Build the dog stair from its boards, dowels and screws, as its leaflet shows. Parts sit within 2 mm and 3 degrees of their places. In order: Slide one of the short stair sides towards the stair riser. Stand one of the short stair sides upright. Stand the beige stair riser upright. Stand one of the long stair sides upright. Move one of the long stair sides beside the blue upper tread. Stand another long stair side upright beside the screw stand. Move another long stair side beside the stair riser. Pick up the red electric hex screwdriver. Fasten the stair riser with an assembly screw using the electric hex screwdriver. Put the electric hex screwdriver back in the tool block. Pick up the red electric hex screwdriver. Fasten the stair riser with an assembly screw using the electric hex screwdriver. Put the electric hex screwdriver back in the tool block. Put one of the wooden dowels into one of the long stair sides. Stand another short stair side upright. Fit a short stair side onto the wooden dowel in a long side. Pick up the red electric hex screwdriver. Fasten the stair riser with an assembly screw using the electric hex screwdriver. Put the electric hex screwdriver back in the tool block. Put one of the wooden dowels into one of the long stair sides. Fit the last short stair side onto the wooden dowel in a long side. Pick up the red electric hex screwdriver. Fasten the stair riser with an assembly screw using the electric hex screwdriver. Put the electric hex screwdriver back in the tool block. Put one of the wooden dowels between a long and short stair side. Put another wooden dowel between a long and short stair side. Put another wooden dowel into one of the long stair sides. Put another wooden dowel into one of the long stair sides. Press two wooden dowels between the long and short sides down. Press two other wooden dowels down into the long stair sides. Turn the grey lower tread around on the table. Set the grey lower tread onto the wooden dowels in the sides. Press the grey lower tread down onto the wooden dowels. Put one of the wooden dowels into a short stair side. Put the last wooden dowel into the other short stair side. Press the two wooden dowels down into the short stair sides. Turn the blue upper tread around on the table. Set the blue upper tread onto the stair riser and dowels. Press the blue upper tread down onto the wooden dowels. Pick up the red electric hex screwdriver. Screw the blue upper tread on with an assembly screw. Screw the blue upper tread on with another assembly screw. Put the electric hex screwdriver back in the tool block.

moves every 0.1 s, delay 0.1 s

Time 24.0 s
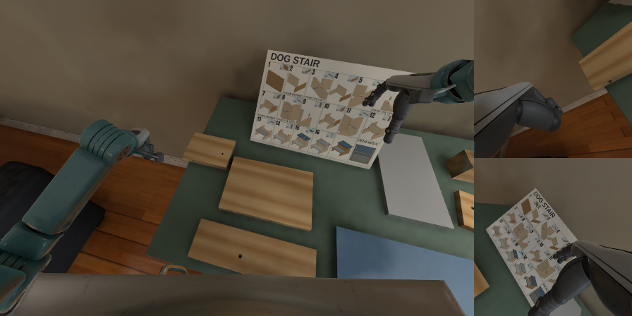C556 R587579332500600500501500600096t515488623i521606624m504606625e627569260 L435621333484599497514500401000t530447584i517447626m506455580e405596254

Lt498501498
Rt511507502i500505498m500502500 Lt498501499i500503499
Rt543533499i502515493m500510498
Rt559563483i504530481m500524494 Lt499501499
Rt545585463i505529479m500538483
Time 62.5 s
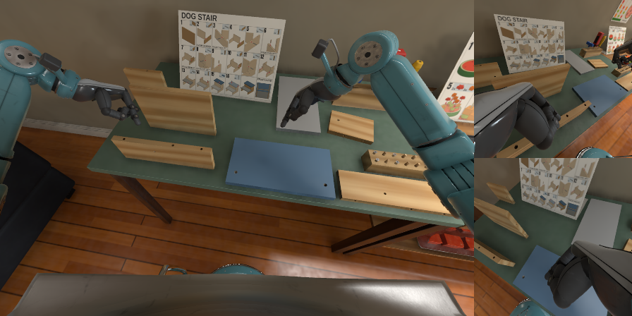C556 R536591339443568453501557582000t521544580i518548625m506544575e603572286 L437591341556568452465467412000t520457596i516440628m505456587e395573275

Lt496546519i502467497m499442529
Lt498533502i502478495m500464510
Li503491498m500479501
hold
hold
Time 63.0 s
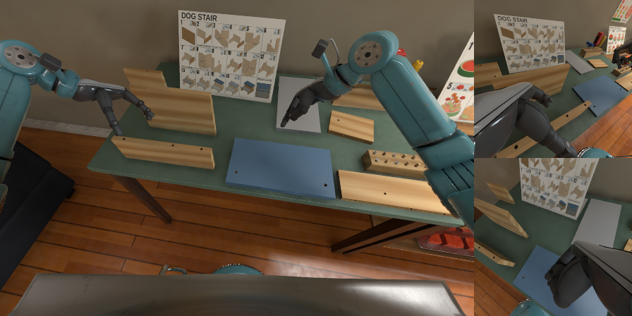C556 R536591339443568453501557582000t521544580i518548625m506544575e603572286 L437591341556568452465467412096t515511623i520395624m504397626e395573275

R508492500505499495500 L503504500504499505500t500493501i501503501m500505500
R515484500509497491500 L506508499508499510500t500487502i500508501m500511500
R519480499511496489500 L507510499510499513500t500485501i500511500m500511500
R520480499512496488500 L507510499510498513500t500488500i500507499m500511500
R520480499512496488500 L507511500510498513500t500491499i500504498m500512500
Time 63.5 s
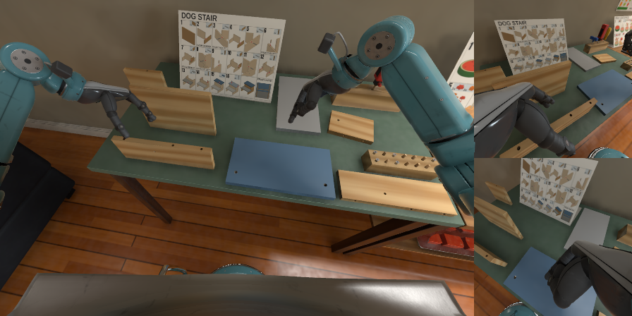C556 R542587339452578459503548587000t521544580i518548625m506544575e606569286 L439594341548578459469471409080t515500625i521405627m504404626e394574272

R520480499512496488500 L507511499510498513500t500490500i500506499m500512500
R520480499512496488500 L507510499511498513500t500494500i500511500m500510500
R520481499512496487500 L508511499511498512500t500495500i500511500m500505500
R519481499512497488500 L508511499510499512500i500505500m500503500
R519481499511497488500 L508511499510499513500t500499500i501500500
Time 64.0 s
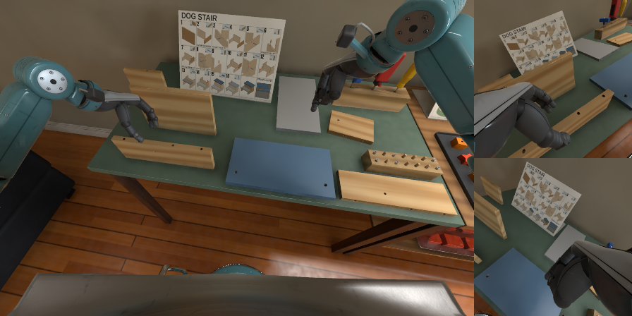C556 R553577340474593476505526596000t521544580i518548625m506544575e612561285 L442601341529593477479483404054t516487625i521418626m504419626e392576268

R520481499511496488500 L508511499510498513500t500495500i500503500m500503500
R519481499511496488500 L508512499510498512500t500499500i500502500m500501500
R518483499511497489500 L507512499510498512500i500501500
R515486499509497490500 L507511499510498512500m500499500
R509492500505498494500 L505507499506499508500
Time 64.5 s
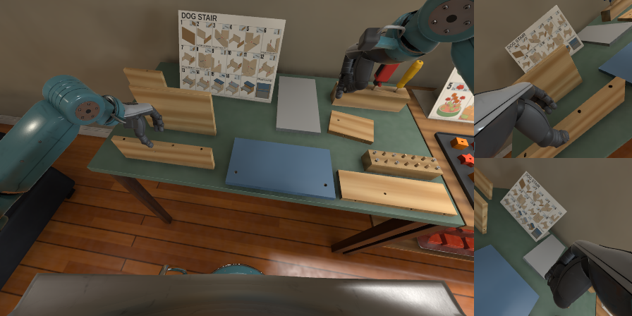C556 R565567340497600497502503600000t521544580i518548625m506544575e619554282 L445607341505600497485497401049t515485624i521421625m504421626e394580266

hold
R500500500
hold
hold
L500511500
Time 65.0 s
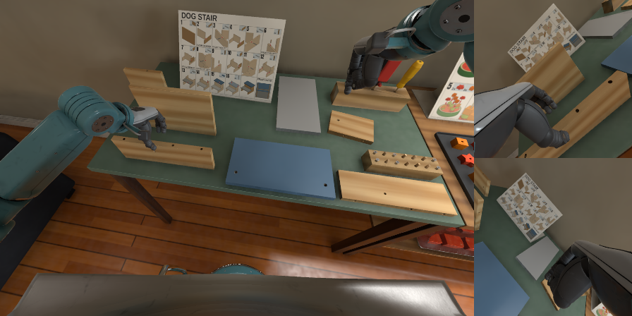C556 R566565340500600500501500600000t521544580i518548625m506544575e619554281 L446609341500600500485500401049t515485624i521421625m504421626e394580266

L500523500
L500529500
L500528500
L500524500
L500519500
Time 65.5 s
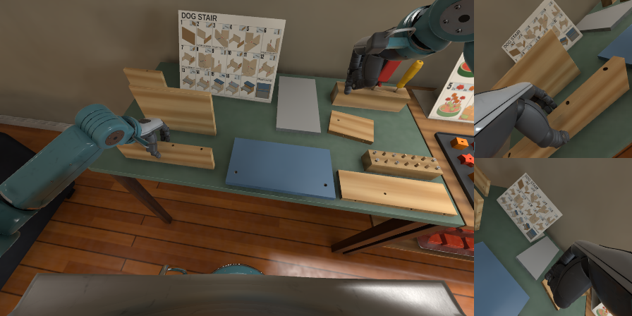C556 R566565340500600500501500600000t521544580i518548625m506544575e619554281 L446621341500600500485500401049t515485624i521421625m504421626e396584262

L500510500
L500503500
L500500500
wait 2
Lt500495500i500505500m500506500
hold
Lt500495500i500505500m500506500
